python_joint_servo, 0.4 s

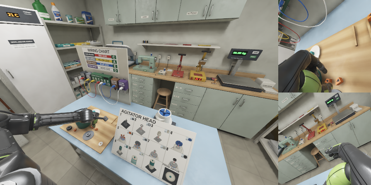R joints 66 104 -47 113 -58 37 -122, 441 -365 470, 40 83 -38, 90 -44 -4, 96, tips 15 -12 123, 21 106 124, 4 106 125, -13 107 122, -28 104 102. L joints 89 88 -118 108 34 -55 71, 395 533 75, -10 22 -97, -88 -47 -1, 13, tips 15 -27 124, 15 -67 126, 7 -43 74, -10 -40 66, -21 -39 59. Torso joints 458. Base. Camera 102 37 649, 77 35 -53, 41 -91 0
right.servo_j([1.155, 1.814, -0.828, 1.975, -1.009, 0.638, -2.123])
right.gripper.move(0.096)
right.move_thumb(0.015, -0.012, 0.123)
right.move_index(0.021, 0.106, 0.124)
right.move_middle(0.004, 0.106, 0.125)
right.move_ring(-0.013, 0.107, 0.122)
right.move_little(-0.028, 0.104, 0.102)
left.servo_j([1.553, 1.531, -2.063, 1.884, 0.595, -0.968, 1.242])
left.gripper.move(0.013)
left.move_thumb(0.015, -0.027, 0.124)
left.move_index(0.015, -0.067, 0.126)
left.move_middle(0.007, -0.043, 0.074)
left.move_ring(-0.010, -0.040, 0.066)
left.move_little(-0.021, -0.039, 0.059)
torso.move(0.458)
base.move(0.000, 0.000, 0.000)

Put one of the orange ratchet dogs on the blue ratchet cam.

left.servo_j([1.455, 1.465, -2.104, 1.823, 0.491, -0.896, 1.392])
left.move_thumb(0.015, -0.027, 0.125)
left.move_middle(0.006, -0.043, 0.074)
